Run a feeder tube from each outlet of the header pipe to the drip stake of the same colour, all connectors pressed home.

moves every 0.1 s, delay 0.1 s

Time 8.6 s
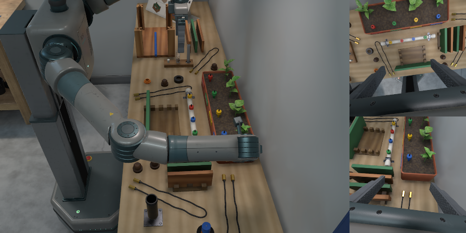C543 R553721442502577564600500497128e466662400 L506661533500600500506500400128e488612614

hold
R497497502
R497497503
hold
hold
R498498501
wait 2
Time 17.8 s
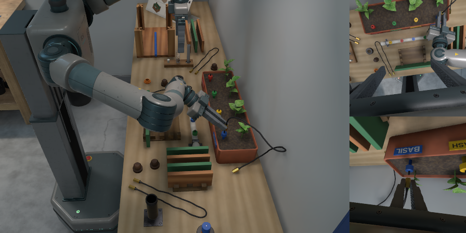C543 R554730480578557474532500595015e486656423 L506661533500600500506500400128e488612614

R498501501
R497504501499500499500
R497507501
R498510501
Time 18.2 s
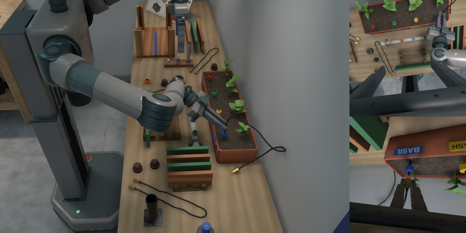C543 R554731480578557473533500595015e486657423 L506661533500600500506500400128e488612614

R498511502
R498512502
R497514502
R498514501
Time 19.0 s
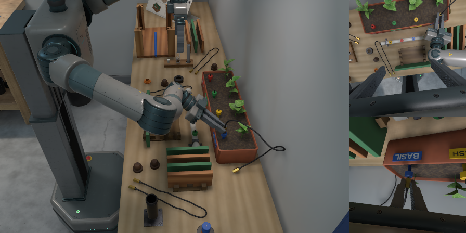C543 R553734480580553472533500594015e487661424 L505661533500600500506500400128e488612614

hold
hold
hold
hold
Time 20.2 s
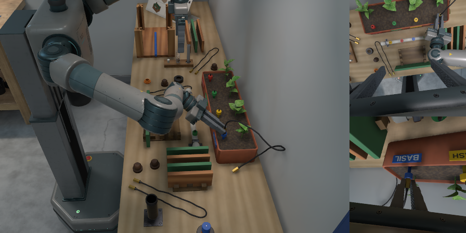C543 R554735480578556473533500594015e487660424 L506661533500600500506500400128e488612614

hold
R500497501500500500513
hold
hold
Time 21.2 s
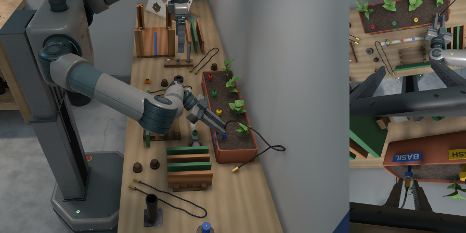C543 R552734481578557473533500595028e486659424 L506661533500600500506500400128e488612614

R478478506501498502503e497485493
R480474503502495504500
R485473499503491507500
R495475491505488511500
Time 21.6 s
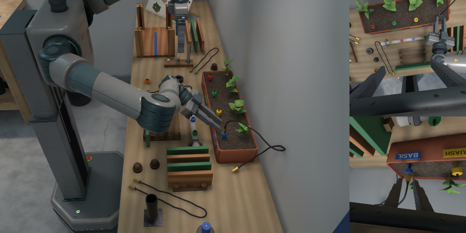C543 R547728482577559476529500596031e485656422 L506661533500600500506500400128e488612614

R503478485506485514503
R510483480506483516500
R514488477506481517500
R517492475506481517500e467475470
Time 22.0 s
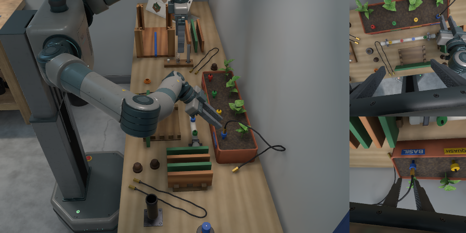C543 R549721476568573494511497599034e472645406 L505661532500600500506500400128e488612614

R518495474506481517500
R518499475505482517500
R517503476504482518500
R515509479503482518500
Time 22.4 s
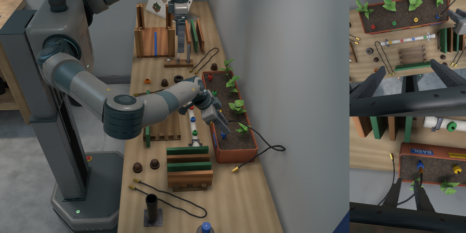C543 R554721468554584509494493600034e466639400 L506661533500600500506500400128e488612614

R513515481503483518500
R512521485502483518500
R510525486501483518500
R509528488500483518500
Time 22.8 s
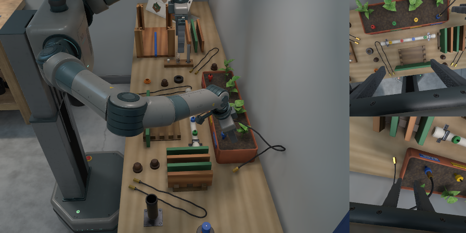C543 R559728461530593521476486596034e470640404 L506661533500600500506500400128e488612614

R508528488500483518500
R508528488499483518500
R508528487498483518500
R508530487498484517500
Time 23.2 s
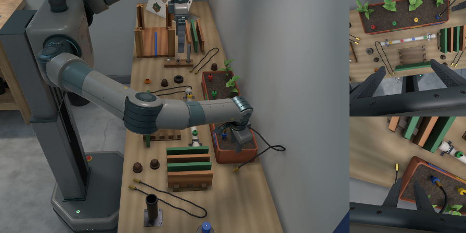C543 R563737456506597524461480590034e480648415 L506661533500600500506500400128e488612614

R506531488497486515500
R505532490497489512500
R503532492497492509500
R501528495498495505500
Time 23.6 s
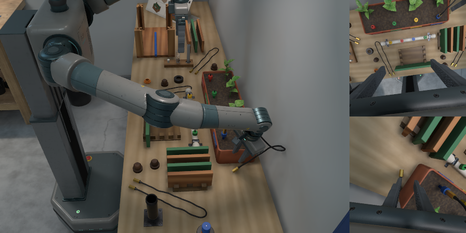C543 R565746453489597522453476585034e489656427 L506661533500600500506500400128e488612614

R499524497
R498515499499499501500
hold
hold
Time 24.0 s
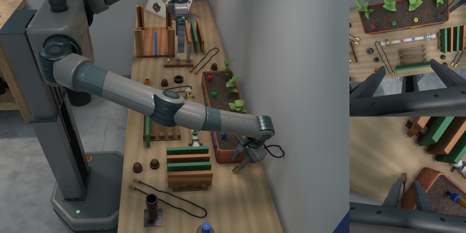C543 R566754451485597520451475584034e493664437 L506661533500600500506500400128e488612614

hold
hold
hold
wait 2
R497498502
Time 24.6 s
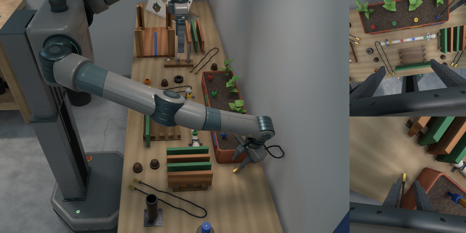C543 R566754452485597520451475584034e493665438 L506661533500600500506500400128e488612614

hold
hold
R497498501
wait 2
R498503500498501501497
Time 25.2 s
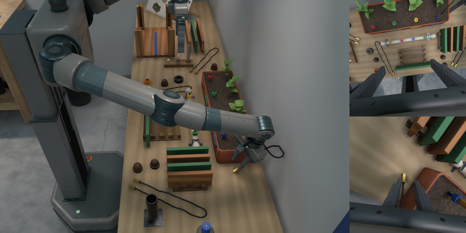C543 R565754452485597520451475584034e493665438 L506661533500600500506500400128e488612614

R498508499496503502494
R498515499495504503500
R499518499494505503500
R499519499
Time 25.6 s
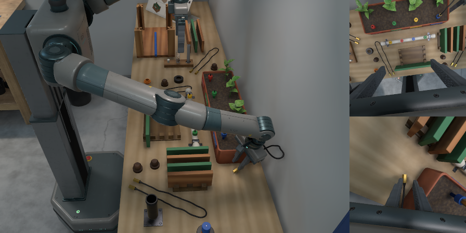C543 R566757451483597518454477586028e494667441 L506661533500600500506500400128e488612614

R498516500497502502500
R496513501
R496509502e506522542
R495505502e502514527
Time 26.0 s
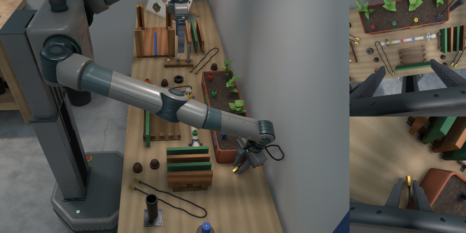C543 R566764451481597515457478588028e497676456 L506661533500600500506500400128e488612614

hold
hold
R495498501500500500472
hold
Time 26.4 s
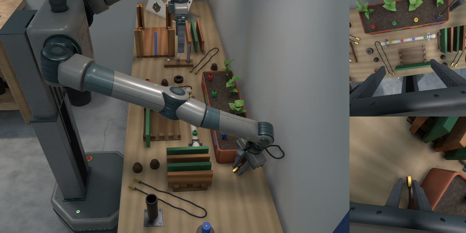C543 R567765451481597515457479588028e498678460 L506661533500600500506500400128e488612614

hold
hold
hold
hold
R498495499499500498500e498495483
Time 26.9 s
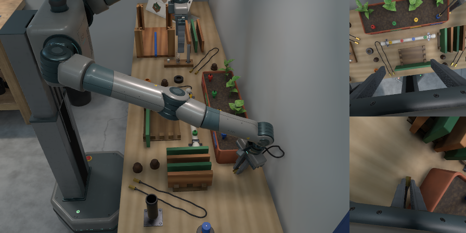C543 R567765451481597515457479588013e498678459 L506661533500600500506500400128e488612614

R497492498500500497500e491487457
R492488498501500496500
R486481498502500494500
R483475498503500492500
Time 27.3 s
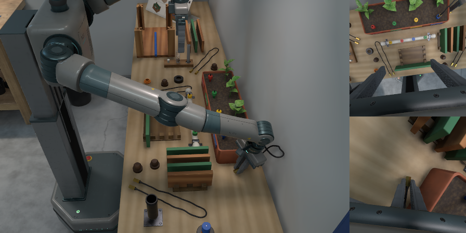C543 R566763450485598514456481588013e493672441 L506661533500600500506500400128e488612614

R484466498503499489500
R484458498504499486500
R483449500504498483500
R482442503505497481500
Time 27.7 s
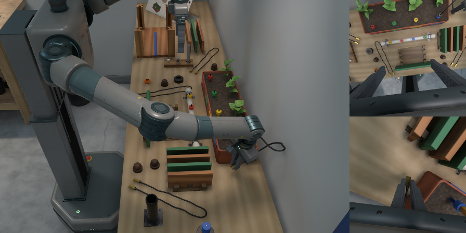C543 R562753449496599517453484587013e485665423 L506661533500600500506500400128e488612614

R481438508506496480500
R481436516507495481500
R481436524508495482500
R481437533508495483500e467483471
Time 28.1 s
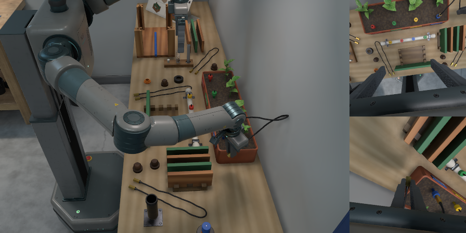C543 R555732452519595524446490584013e466654400 L505661532500600500506500400128e488612614

R480440540509495484500e472485478
R478446546509495484500e476488482
R476456550510495484500
R473468555510495484500
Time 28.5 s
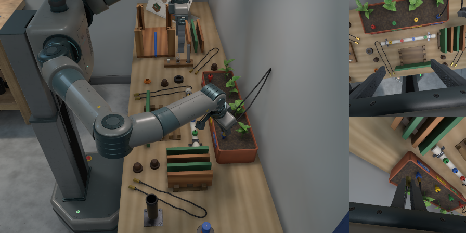C543 R550716463533589532441493580013e459650394 L506661533500600500506500400128e488612614

R471478560510495485500
R469488565511495485500
R468496567511495485500
R469504566511495485500e502519502
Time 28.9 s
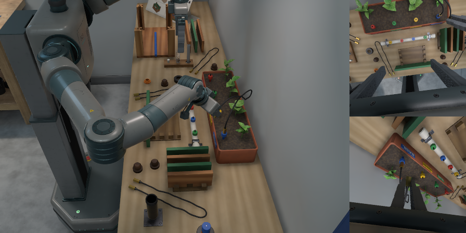C543 R541709482545578543436495577013e454651390 L505661533500600500506500400128e488612614

R470511563511495485500e505524504
R472521557511495486500
R474531552512495486500
R477540545512495487500
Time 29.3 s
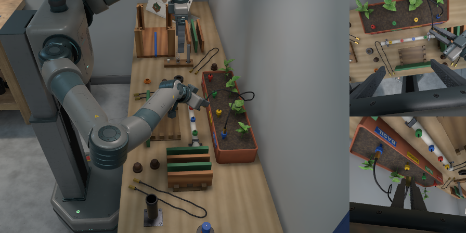C543 R532714501555564554432497573013e455658391 L506661533500600500506500400128e488612614

R479546540511495487500
R482550536511496487500
R483551532510496488500
R486548527508497490500
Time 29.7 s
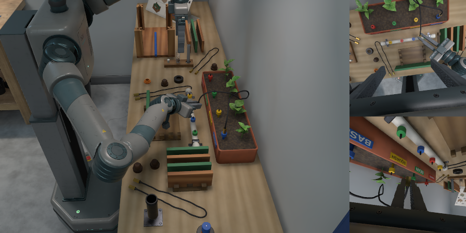C543 R526729514559549564428498569013e454678394 L506661533500600500506500400128e488612614

R489542520506498493500
R492533513504499495500
R495524507
R497514503
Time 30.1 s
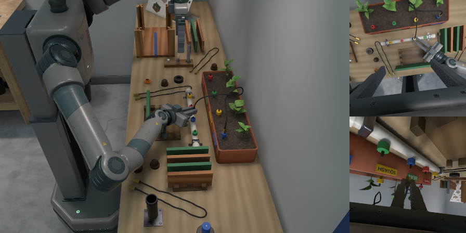C543 R523742520561540569426498567013e448697398 L506661533500600500506500400128e488612614

hold
hold
hold
hold
hold
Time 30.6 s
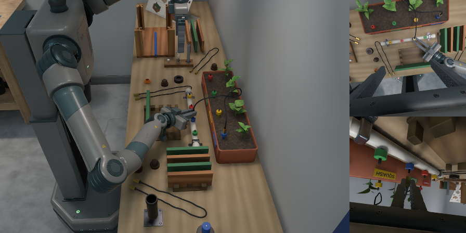C543 R523745520561539569426499567013e446701399 L506661533500600500506500400128e488612614

hold
R500499501
R501499501
hold
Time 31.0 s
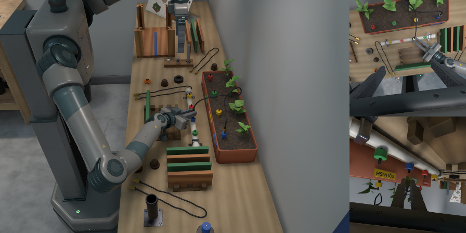C543 R523745521561539569426499567013e446701399 L506661533500600500506500400128e488612614

hold
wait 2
R498500501501500499500
R498501501502500498500
R498503501503500497500
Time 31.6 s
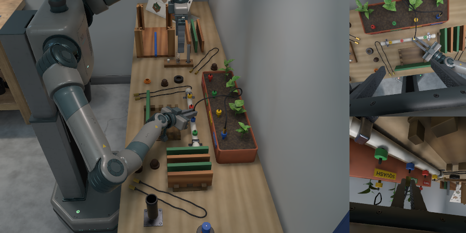C543 R523745521561539569426499567013e446701400 L506661533500600500506500400128e488612614

R499504501504500497500
R499506501503500497500
R499508501502500498500
R499509501
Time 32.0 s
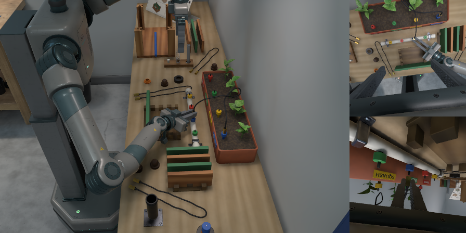C543 R523747521562534570426498567013e442706400 L506661533500600500506500400128e488612614

R498511500
R498512499
R498515499
R498515499
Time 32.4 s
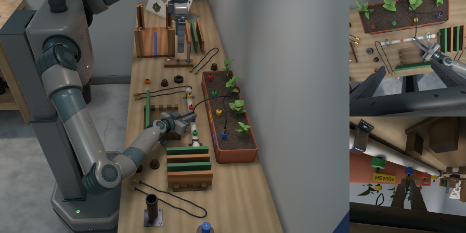C543 R523749521563532571425499566013e440708401 L505661533500600500506500400128e488612614

R498516499
hold
R498512499
hold
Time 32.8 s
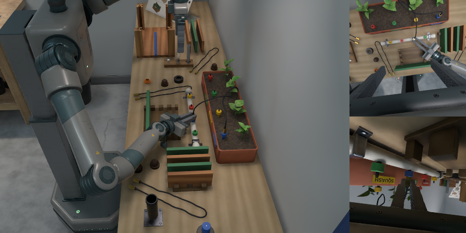C543 R523750521563530571425499566013e438711402 L505661533500600500506500400128e488612614

hold
R499508500
R499505500
R500501501
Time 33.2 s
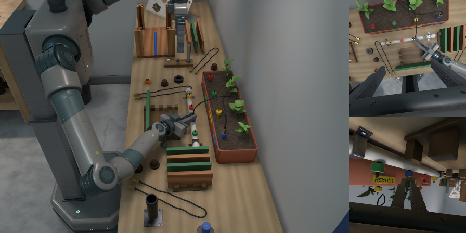C543 R523750521563530571425499566013e438711402 L505661533500600500506500400128e488612614

R500498501
hold
hold
hold
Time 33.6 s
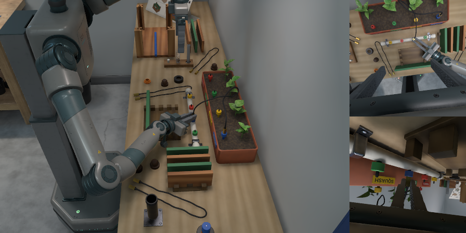C543 R523750521562533571425498567013e440709401 L506661533500600500506500400128e488612614

hold
hold
hold
R500498501500500500515
hold
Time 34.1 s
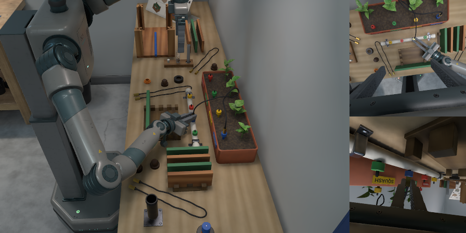C543 R523750521562533571425498567015e441708401 L506661533500600500506500400128e488612614

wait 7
R498500501
hold
hold
R499499501
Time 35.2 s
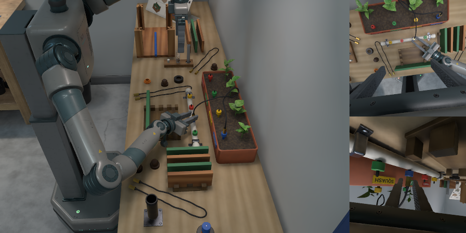C543 R523750521562533571425498567028e441708401 L506661533500600500506500400128e488612614

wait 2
R495496496
R489494490
R481489482500499499500
R475485476500497499500
R470479473500493500500
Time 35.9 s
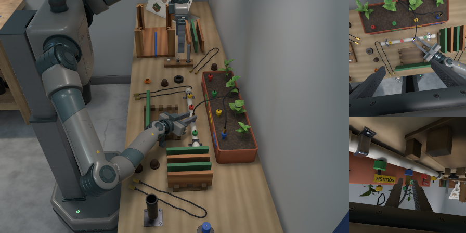C543 R521749518562533571425498566028e438707399 L506661533500600500506500400128e488612614

R466475472500489500500
R466473475499485500500
R467473478499482500500
R469473480499481501500
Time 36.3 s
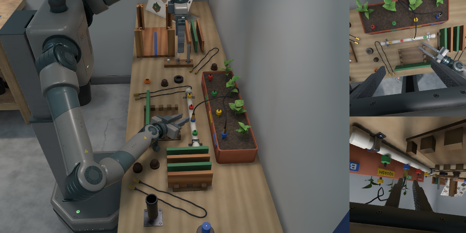C543 R511742509555533576419499559028e432694389 L505661533500600500506500400128e488612614

R471473481499481501500e502440483
R471473481499481501500e499446486
R468473480499480501500
R465472478498478501500
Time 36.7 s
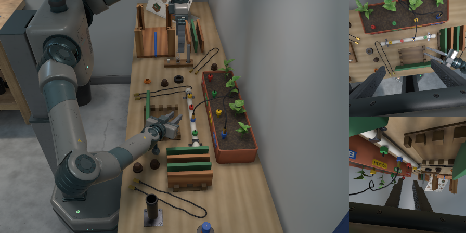C543 R502733503538534586409499541028e432674382 L506661533500600500506500400128e488612614

R464471475498476500500
R463473473497475500500
R463478471496475501500
R464484468494476501500
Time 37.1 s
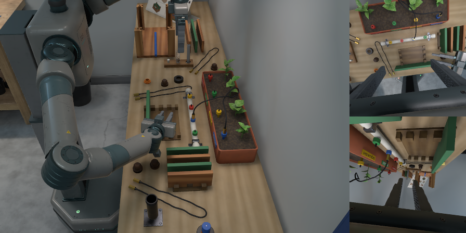C543 R491724495517536592402499518028e427663378 L506661533500600500506500400128e488612614

R466490465493476500500
R467494462492476500500
R468497461492476499500
R469498460492476499500
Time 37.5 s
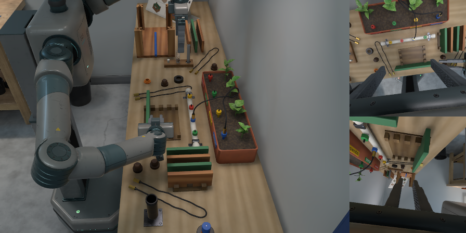C543 R480720484492542590400499492028e422658377 L506661533500600500506500400128e488612614

R469499460492476498500
R469499459492476497500
R470500459491476497500
R471501460491476496500
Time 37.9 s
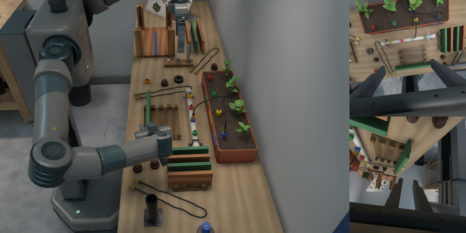C543 R470720471471550581406499467028e420657376 L506661533500600500506500400128e488612614

R475505462491477495500
R480510465491477494500
R486518469490478493500
R492525472489479491500
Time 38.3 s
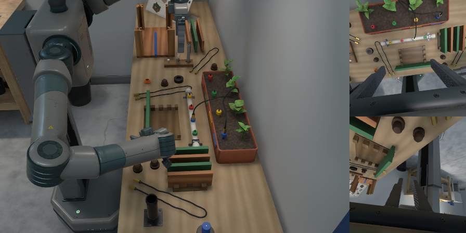C543 R461722456454561565419500442028e420656376 L505661533500600500506500400128e488612614

R496530475489480490500
R499532476489480489500
R501533477489480488500
R502534478489480487500
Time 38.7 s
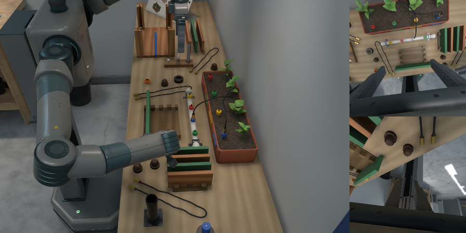C543 R460731449449571548431500427028e424657377 L506661533500600500506500400128e488612614

R502535479491482487500
R502537481492483488500e510503503
R501537484494486490500e509503503
R501536488495489492500
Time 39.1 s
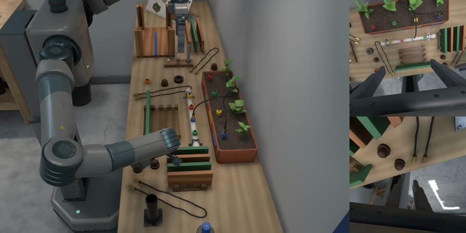C543 R461742442451582530448500415028e427658378 L506661533500600500506500400128e488612614

R500531493497494494500
R500526497
R500516499499499498500
hold
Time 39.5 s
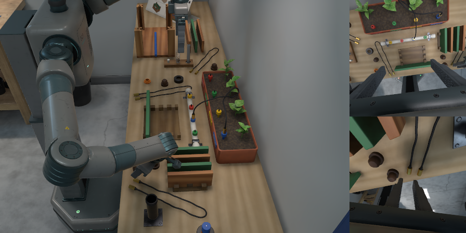C543 R462753438455586522456500410028e429660379 L506661533500600500506500400128e488612614

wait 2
R499499501
hold
R499501501
R498506501
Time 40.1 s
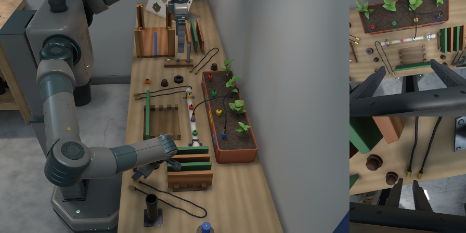C543 R462756438455587521457500410028e430660379 L506661533500600500506500400128e488612614

R498512501
R498517500
R498519500
R498519501
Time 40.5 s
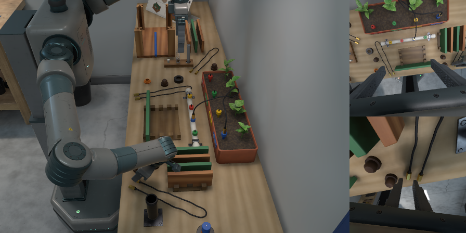C543 R462759438455587521457500410028e430661380 L506661533500600500506500400128e488612614

R499516501
R499513501
R499509501
hold
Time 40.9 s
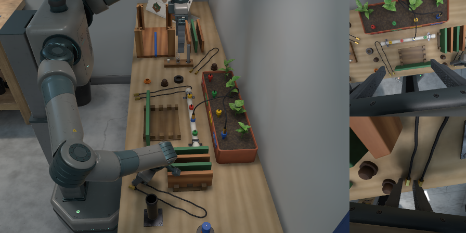C543 R461765438455587521457500410028e432664380 L506661533500600500506500400128e488612614

hold
R499500501500500500472
hold
hold
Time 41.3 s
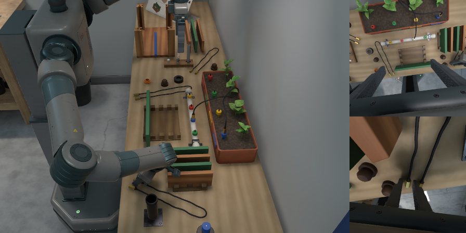C543 R461766438455587521457500410015e433664381 L505661533500600500506500400128e488612614

hold
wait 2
R499494500
R500487501500500499500
R504476502499500497500
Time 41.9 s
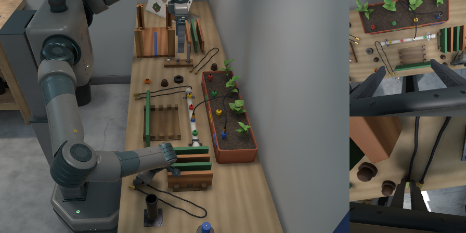C543 R461765438455587521457500410015e433664381 L506661533500600500506500400128e488612614

R509466504497500494500
R517457507495500490500
R525450509493501487500
R533446511492501483500
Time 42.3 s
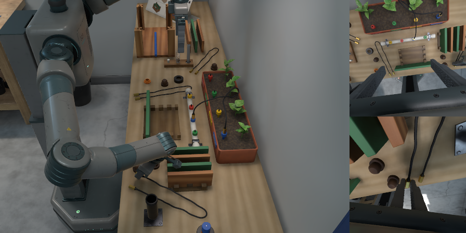C543 R465755439462590519457500410015e430661379 L506661533500600500506500400128e488612614

R539444513490501480500
R542444514489501478500e510484502
R543444514489501478500e515483504
R543443515489501478500
